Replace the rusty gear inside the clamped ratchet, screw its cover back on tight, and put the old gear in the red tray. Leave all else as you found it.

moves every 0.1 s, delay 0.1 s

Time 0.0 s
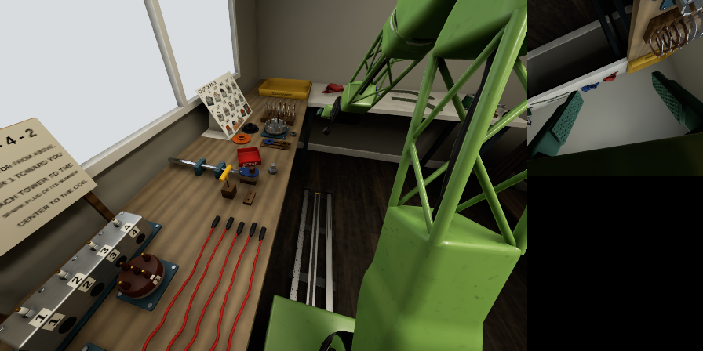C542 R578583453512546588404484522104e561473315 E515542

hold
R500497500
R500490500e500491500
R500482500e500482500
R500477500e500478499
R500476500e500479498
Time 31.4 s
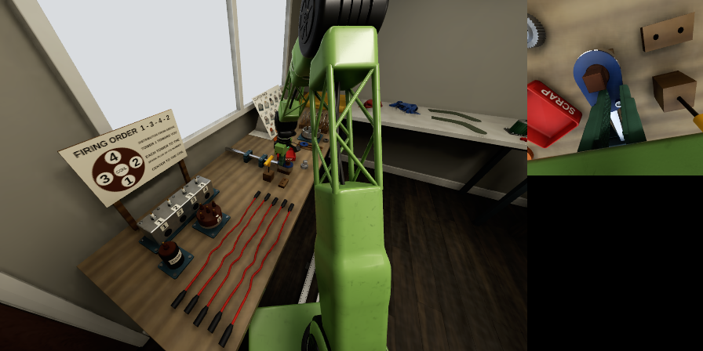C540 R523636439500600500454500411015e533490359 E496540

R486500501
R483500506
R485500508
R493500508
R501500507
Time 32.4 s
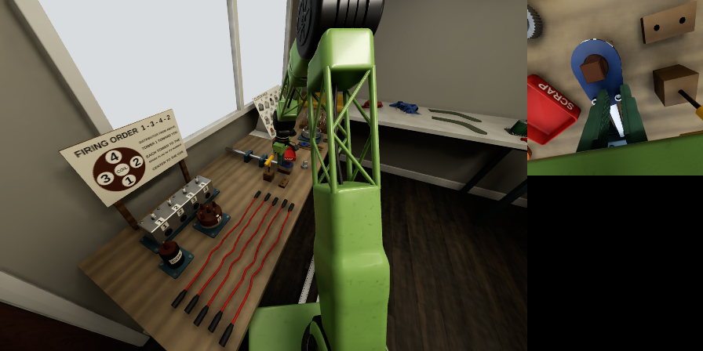C540 R522636440500600499454499411016e532491360 E496540

R500500492
R491499496
R486499502
R483500507
R485500508
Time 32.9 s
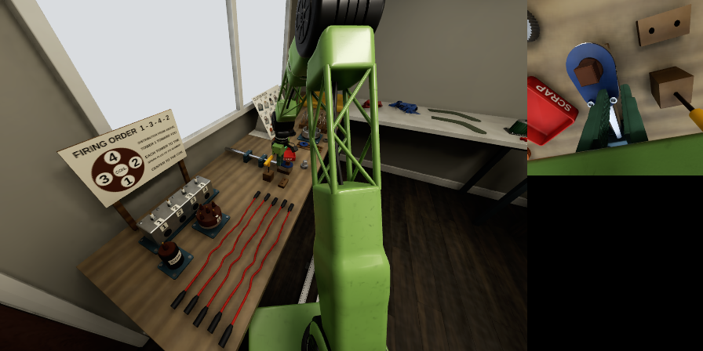C540 R519636439500600500454500411017e531490358 E496540

R493501508
R501501507
R509500504
R514500499
R516500494
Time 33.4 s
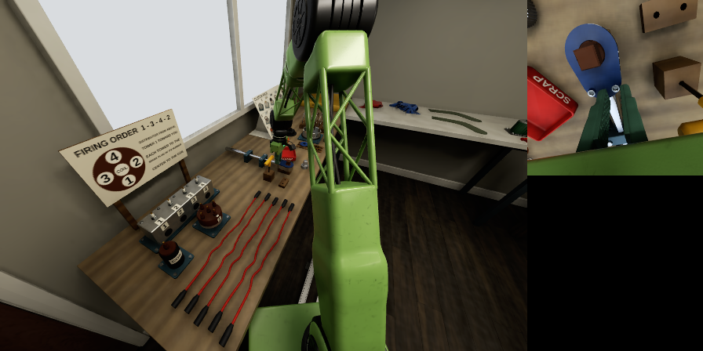C540 R519636442500600500454500411017e530492361 E496540

R515500492
R507500492
R499500492
R491500496
R486499502
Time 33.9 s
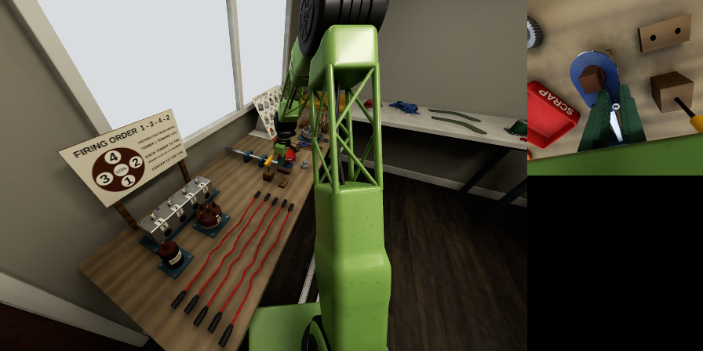C540 R522636438500600500454500411016e532490358 E496540

R483500507
R485500508
R493500508
R501500507
R509501504
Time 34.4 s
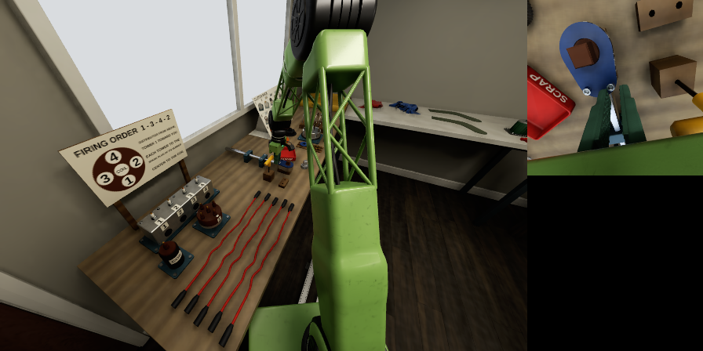C540 R517636442500600500454500411015e529491360 E496540

R514501499
R516500494
R515500492
R507500492
R499499493
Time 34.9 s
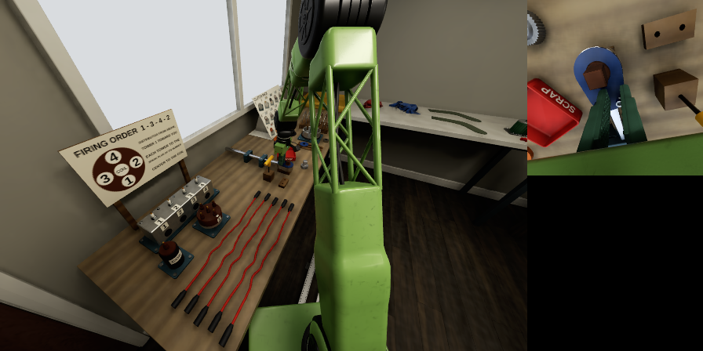C540 R523636439500600500454500411015e533490359 E496540

R491498496
R487498501
R491499505
R498499505
R502499503
